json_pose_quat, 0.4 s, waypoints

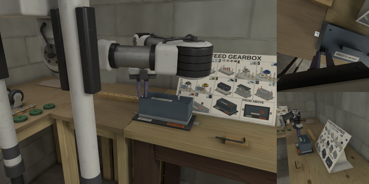R 553 -106 110, 0 1 -100, 51 -86 0, 17. Base. Camera -237 -459 399, 86 41 -31, 42 -91 -1
{"arm": {"position": [0.553, -0.106, 0.110], "rotation": [0.003, -0.964, -0.264, -0.002], "gripper": 0.017}, "base": [0.000, 0.000, 0.000]}

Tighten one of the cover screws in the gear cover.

{"arm": {"position": [0.553, -0.107, 0.109], "rotation": [0.003, -0.955, -0.297, -0.001], "gripper": 0.000}}
